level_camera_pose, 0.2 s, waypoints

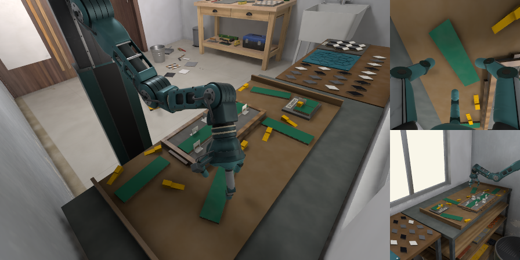R 52 478 349, 0 100 0, -14 0 99, 91, tips 0 -54 153, 47 27 152, -46 27 152. Base. Camera 563, -4 64 77, 100 7 0
R513620337500600500486500599091t500500500i500500500m500500500 B500500500

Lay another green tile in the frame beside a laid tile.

R513632338500600500486500599092
